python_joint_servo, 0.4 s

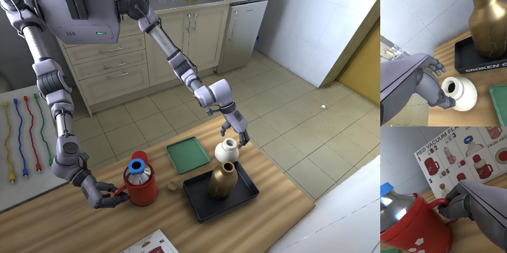R joints 49 -18 35 51 -36 4, 713 116 88, 3 91 -42, 100 -3 -1, 0, tips 15 46 123, 21 53 126, 5 44 124, -12 43 56, -28 41 51. L joints 20 36 88 12 -78 37, 546 564 113, 0 1 -100, -77 -64 -1, 72, tips 15 -3 125, 25 -91 125, 5 -91 125, -11 -40 66, -27 -38 59. Torso joints 381. Base. Camera 1031 241 776, -65 18 -74, 19 98 7
right.servo_j([0.850, -0.311, 0.604, 0.892, -0.627, 0.075])
right.gripper.move(0.000)
right.move_thumb(0.015, 0.046, 0.123)
right.move_index(0.021, 0.053, 0.126)
right.move_middle(0.005, 0.044, 0.124)
right.move_ring(-0.012, 0.043, 0.056)
right.move_little(-0.028, 0.041, 0.051)
left.servo_j([0.351, 0.623, 1.530, 0.214, -1.369, 0.647])
left.gripper.move(0.072)
left.move_thumb(0.015, -0.003, 0.125)
left.move_index(0.025, -0.091, 0.125)
left.move_middle(0.005, -0.091, 0.125)
left.move_ring(-0.011, -0.040, 0.066)
left.move_little(-0.027, -0.038, 0.059)
torso.move(0.381)
base.move(0.000, 0.000, 0.000)

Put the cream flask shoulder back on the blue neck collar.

right.servo_j([0.849, -0.311, 0.606, 0.892, -0.627, 0.074])
right.move_thumb(0.018, 0.070, 0.111)
right.move_index(0.019, 0.034, 0.118)
right.move_middle(0.005, 0.035, 0.119)
right.move_ring(-0.012, 0.042, 0.056)
left.servo_j([0.335, 0.594, 1.475, 0.194, -1.305, 0.644])
left.gripper.move(0.064)
left.move_thumb(0.015, -0.007, 0.125)
left.move_index(0.025, -0.086, 0.125)
left.move_middle(0.005, -0.086, 0.125)
left.move_ring(-0.012, -0.040, 0.066)
